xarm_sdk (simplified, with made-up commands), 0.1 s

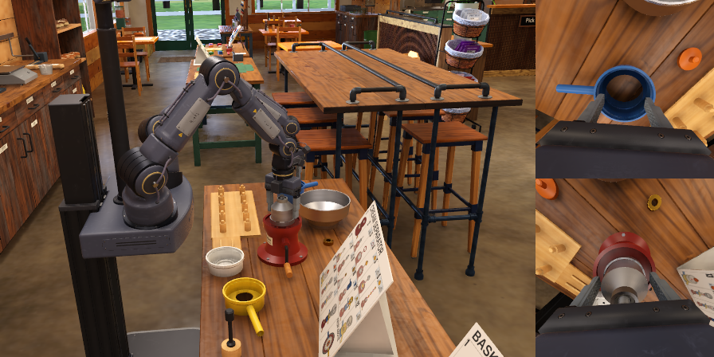R 471 -53 900, 0 0 -100, 74 -67 0, 88. L 560 367 844, 0 0 -100, -85 -52 0, 72. Base. Camera 272 -1530 1602, 9 93 -37, 99 -11 -2
right.set_servo_cartesian([471.2, -53.2, 900.2, -179.9, 0.1, 47.6])
right.set_gripper_position(681)
left.set_servo_cartesian([560.4, 367.2, 844.0, -180.0, 0.1, -58.4])
left.set_gripper_position(556)
base.move(0.0, 0.0, 0.0)

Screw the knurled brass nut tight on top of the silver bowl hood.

right.set_servo_cartesian([488.9, -33.7, 912.1, -179.9, 0.1, 47.9])
left.set_servo_cartesian([560.4, 367.2, 844.0, -179.9, 0.2, -58.4])
base.move(-0.1, -0.2, 0.0)
